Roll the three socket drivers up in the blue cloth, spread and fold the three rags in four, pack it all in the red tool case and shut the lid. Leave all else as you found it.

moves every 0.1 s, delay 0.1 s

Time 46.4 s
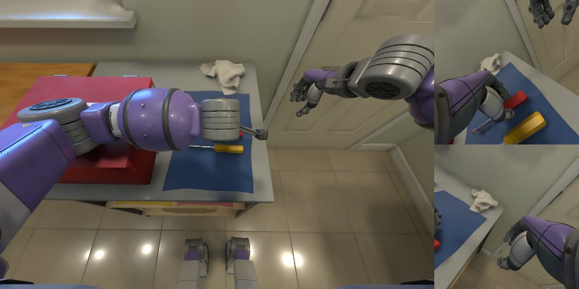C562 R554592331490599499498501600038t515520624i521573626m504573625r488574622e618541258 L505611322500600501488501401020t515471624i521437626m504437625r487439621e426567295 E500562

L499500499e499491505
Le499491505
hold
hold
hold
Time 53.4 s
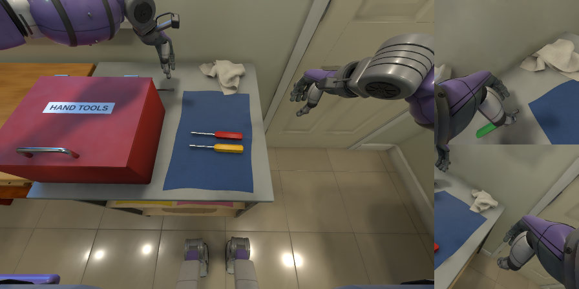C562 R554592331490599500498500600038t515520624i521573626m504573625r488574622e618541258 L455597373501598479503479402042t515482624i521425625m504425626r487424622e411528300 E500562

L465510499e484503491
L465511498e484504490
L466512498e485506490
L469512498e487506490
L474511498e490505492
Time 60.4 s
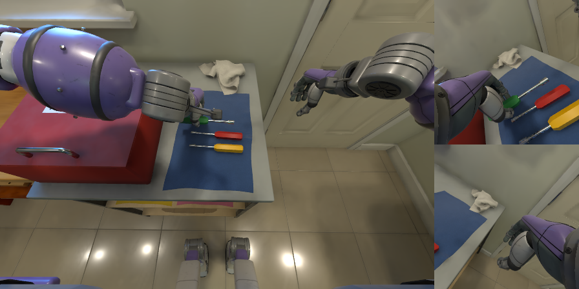C562 R554592331490599500498500600038t515520624i521573626m504573625r488574622e618541259 L483602325500600500491500400020t515469624i521434625m504434625r488434622e408531298 E500562

L501509480
L500510486
L500510490
L500510495
L500510498
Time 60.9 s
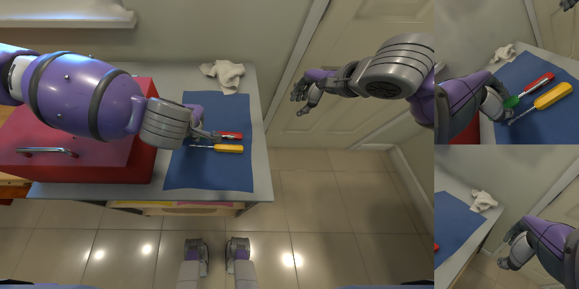C562 R554592331490599500498500600038t515520624i521573626m504573625r488574622e618541258 L483607316500600500491500400020t515469624i521434625m504434625r488434622e408536298 E500562

L500510500
L500508500
L500505500
hold
hold
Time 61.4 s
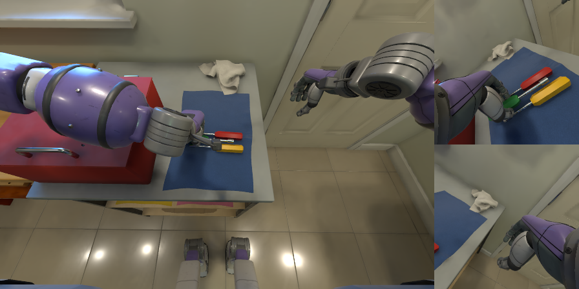C562 R554592331490599499498500600038t515520624i521573626m504573625r488574622e618541258 L483611315500600500491500400020t515469624i521434625m504434625r488434622e409539297 E500562

hold
Lt500493498i500504499m500502500r500501500
Lt499500500i500501500m500501500r500501500
Lt500501500i500499500m500499500r500499500
Lt500501500i500498500m500498500r500498500
Lt500501500i500497500m500497500r500497500
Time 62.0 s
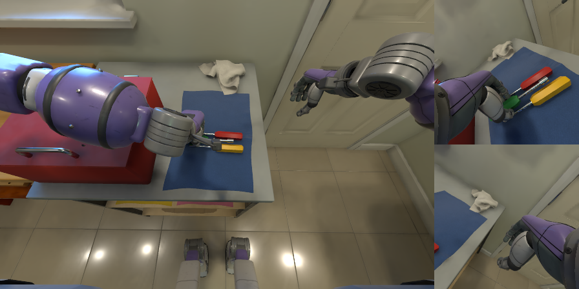C562 R554592331490599499498500600038t515520624i521573626m504573625r488574622e618541258 L483611315500600500491500400022t515471624i521433625m504433625r488434622e409539297 E500562

Lt500506500i500496500m500496500r500495500
Lt500506500
Lt500505500
hold
hold
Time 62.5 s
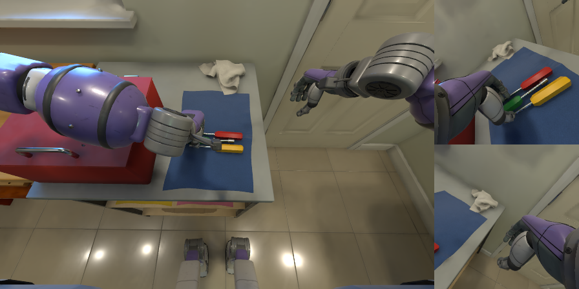C562 R554592331490599499498500600038t515520624i521573626m504573625r488574622e618541258 L483611315500600500491500400033t514477624i521429625m504429625r488429622e409539297 E500562

Lt501501500
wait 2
L500493500500500499500t500501500i500499500m500499500r500499500e499493500
L499486500500499498500
L498482500500499497500i500499500
L497483500500499496500t500501500i500499500m500499500r500499500
L494485501499499494500
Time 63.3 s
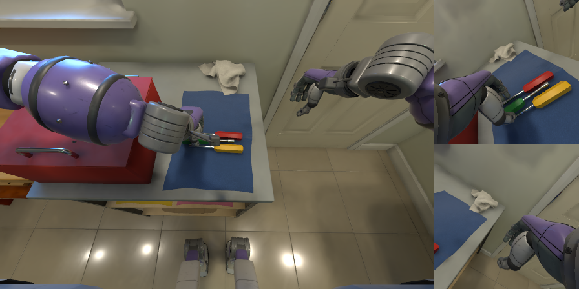C562 R554592331490599500498500600038t515520624i521573626m504573625r488574622e618541258 L482607315503600500492500400035t515478624i521428625m504428625r488428622e407536297 E500562

L491487501499498493500t500502500i500499500m500499500
L487489501500498492500
L485491500500498492500
L485494501499499493500
L488496501499499494500e481494482
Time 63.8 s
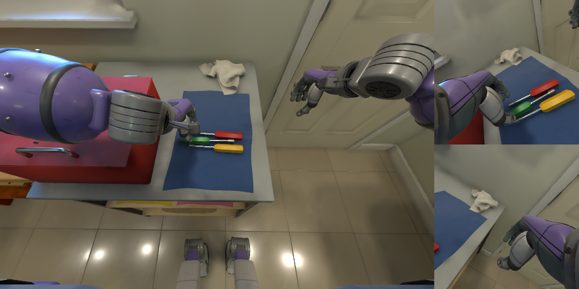C562 R554592331490599499498500600038t515520624i521573626m504573625r488574622e618541258 L478600316515599499495500400038t515480624i521427625m504427625r488427622e396533288 E500562

L492498501500499496500e490495489
L497499500e497498496
Le499501499
hold
hold
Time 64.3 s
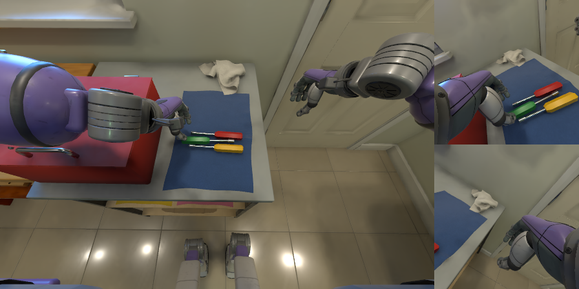C562 R554592331490599500498500600038t515520624i521573626m504573625r488574622e618541258 L474599316521598499496500400038t515480624i521427625m504427625r488427622e390532283 E500562

B499500500
B491501499
B476504498
B460506496
B450508495
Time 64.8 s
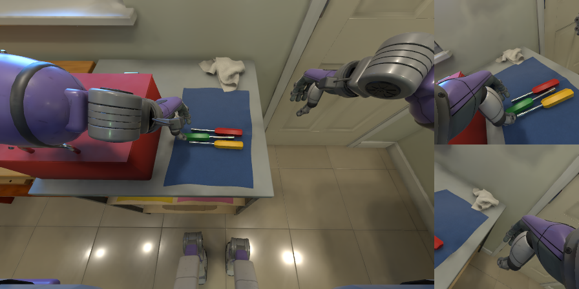C562 R553592331490599499498501600038t515520624i521573626m504573625r488574622e618541259 L474599315521598498496499400038t515480624i521427625m504427625r488427622e390532283 E500562

B446509494
B451508495
B462506496
B478503498
hold
